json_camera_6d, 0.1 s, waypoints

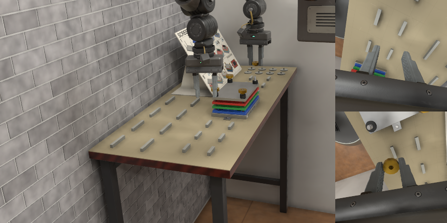R 345 -194 1678, 9 93 35, -83 -12 54, 29. L 123 -58 1361, 9 93 35, -96 -1 27, 44. Base. Camera 569, -9 -93 -35
{"right": {"position": [0.345, -0.194, 1.678], "rotation": [-0.546, 0.338, -0.766, -0.833, -0.122, 0.540], "gripper": 0.029}, "left": {"position": [0.123, -0.058, 1.361], "rotation": [-0.257, 0.357, -0.898, -0.962, -0.009, 0.272], "gripper": 0.044}, "base": [0.000, 0.000, 0.000]}

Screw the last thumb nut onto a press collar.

{"right": {"position": [0.340, -0.165, 1.632], "rotation": [-0.540, 0.339, -0.770, -0.837, -0.121, 0.534], "gripper": 0.025}, "left": {"position": [0.123, -0.058, 1.362], "rotation": [-0.267, 0.359, -0.894, -0.959, -0.012, 0.282], "gripper": 0.044}, "base": [0.000, 0.000, 0.000]}
